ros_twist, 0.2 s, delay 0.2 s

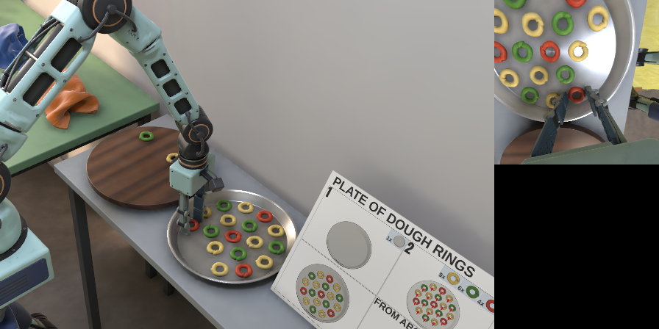R 478 -54 28, -1 0 -100, -97 -24 1, 43. Base. Camera -238 -874 1110, 57 52 -64, 71 -70 6

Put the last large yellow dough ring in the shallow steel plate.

twist: {linear: {x: 0.039, y: 0.071, z: 0.124}, angular: {x: 0.00, y: 0.00, z: 0.05}}
gripper: {position: 0.047}
cmd_vel: {linear: {x: 0.000, y: 0.000}, angular: {z: 0.00}}
